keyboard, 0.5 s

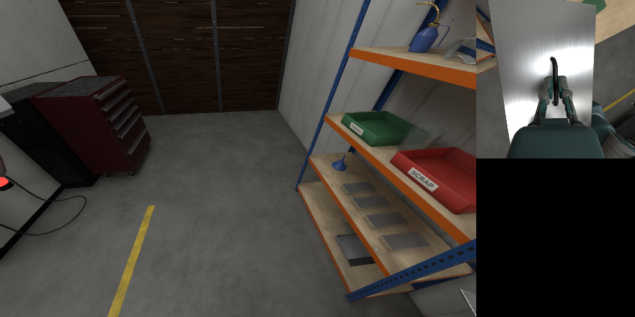R 534 373 -51, 38 85 -36, -29 -26 -92, 7. Base. Head 83 41. Camera 592, 0 65 76, 100 0 0

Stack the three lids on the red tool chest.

> w2 x7 B -63 144 2.6
